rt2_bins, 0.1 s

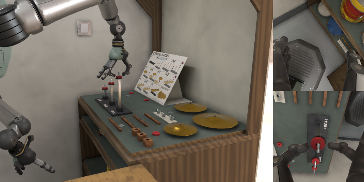R 624 -208 1010, 0 0 -100, -94 34 0, 37, tips 0 -28 129, 23 98 133, 0 26 131, -23 99 132. L 208 -81 650, 53 15 -83, 37 -93 6, 126, tips 0 76 145, 23 -74 147, 0 -74 147, -23 -74 147. Base. Camera -355 -1064 1254, 77 59 -24, 60 -80 -1

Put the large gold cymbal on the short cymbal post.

0 128 128 138 128 128 128 180 128 128 128 128 128 128 128 128 128 128 128 128 128 128 128 128 128 128 0 128 128 128 128 128 128 128 128 128 128 128 128 128 128 128
